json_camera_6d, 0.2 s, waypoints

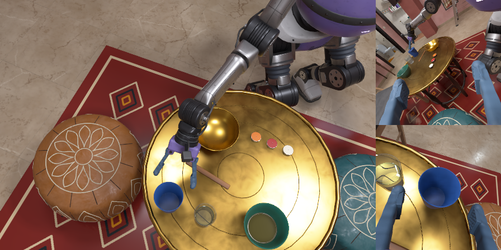R -38 156 957, -27 90 34, -94 -32 11, 100. L 802 -136 993, -98 7 20, 10 -69 71, 100. Camera 1572, 4 -43 -90
{"right": {"position": [-0.038, 0.156, 0.957], "rotation": [-0.206, 0.290, -0.935, -0.941, -0.320, 0.108], "gripper": 0.100}, "left": {"position": [0.802, -0.136, 0.993], "rotation": [-0.183, -0.717, -0.673, 0.096, -0.694, 0.714], "gripper": 0.100}}

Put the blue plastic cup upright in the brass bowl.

{"right": {"position": [-0.048, 0.186, 0.968], "rotation": [-0.212, 0.292, -0.933, -0.942, -0.317, 0.115], "gripper": 0.100}, "left": {"position": [0.802, -0.135, 0.994], "rotation": [-0.183, -0.717, -0.673, 0.096, -0.694, 0.713], "gripper": 0.100}}
